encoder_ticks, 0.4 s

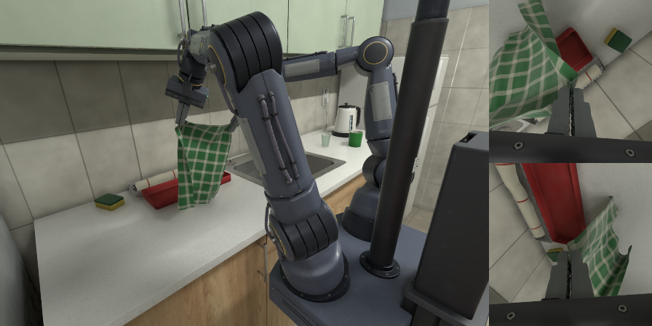R joints -42 23 -13 85 -6 46 -61, 525 33 289, 46 39 -80, -88 8 -47, 2. L joints -22 9 -3 80 -35 74 -20, 510 236 348, 46 14 -88, 53 75 40, 2. Torso joints 543. Base. Camera -188 544 480, 73 -58 -36, -63 -77 -4
1567,2315,1904,3012,1979,2569,1352,2,1800,2152,2015,2956,1649,2886,1818,2,543,0,0,2048

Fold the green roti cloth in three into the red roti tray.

1504,2342,1867,2927,1885,2680,1406,0,1839,2139,2025,2963,1679,2843,1581,1,543,0,0,2048
